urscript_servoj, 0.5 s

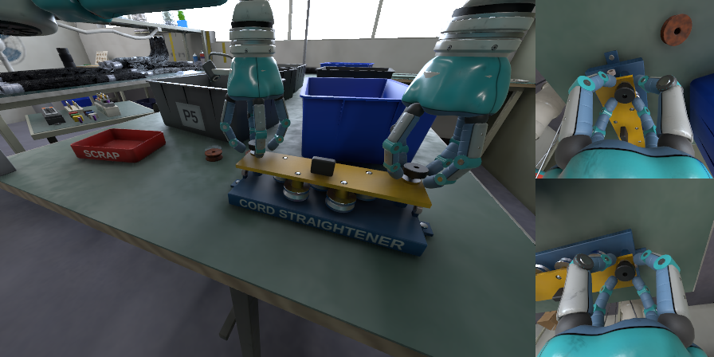R joints 87 34 -78 96 89 -84 -132, 444 -64 82, 0 1 -100, -86 -52 0, 37, tips 0 -25 123, 25 0 123, 0 25 123, -25 0 123. L joints 72 47 -63 106 -98 93 103, 444 166 80, -1 -1 -100, 84 54 -1, 37, tips 0 25 123, 25 0 123, 0 -25 123, -25 0 123. Torso joints 359. Base. Head 22 32. Camera 161 33 211, 78 31 -54, 37 -93 0
servoj([1.5240, 0.6006, -1.3579, 1.6765, 1.5515, -1.4580, -2.3070]) # right
rq_move(181) # right
set_thumb([0.000, -0.025, 0.123]) # right
set_index([0.025, 0.000, 0.123]) # right
set_middle([0.000, 0.025, 0.123]) # right
set_ring([-0.025, 0.000, 0.123]) # right
servoj([1.2518, 0.8283, -1.0915, 1.8459, -1.7097, 1.6293, 1.8046]) # left
rq_move(180) # left
set_thumb([0.000, 0.025, 0.123]) # left
set_index([0.025, 0.000, 0.123]) # left
set_middle([0.000, -0.025, 0.123]) # left
set_ring([-0.025, 0.000, 0.123]) # left
set_torso([0.359])
set_base([0.000, 0.000, 0.0000])
set_head([0.3784, 0.5660])

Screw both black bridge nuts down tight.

servoj([1.5225, 0.6008, -1.3577, 1.6761, 1.5515, -1.4582, -2.2897]) # right
rq_move(201) # right
set_thumb([0.000, -0.020, 0.123]) # right
set_index([0.018, 0.000, 0.123]) # right
set_middle([0.000, 0.020, 0.123]) # right
set_ring([-0.020, 0.000, 0.123]) # right
servoj([1.2534, 0.8266, -1.0917, 1.8393, -1.7074, 1.6296, 1.7890]) # left
rq_move(198) # left
set_thumb([0.000, 0.021, 0.123]) # left
set_index([0.021, 0.000, 0.123]) # left
set_middle([0.000, -0.021, 0.123]) # left
set_ring([-0.018, 0.000, 0.122]) # left
